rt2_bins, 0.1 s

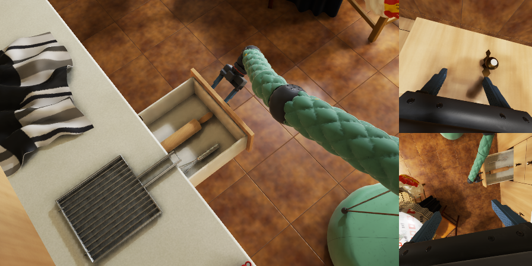R 893 27 1023, 0 0 -100, 0 100 0, 110. L 924 252 105, 0 81 -59, -100 0 0, 78. Camera 295 730 1485, 36 -20 -91, -61 -79 -6

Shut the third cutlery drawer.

0 128 128 128 128 128 128 0 128 131 128 128 128 128 74
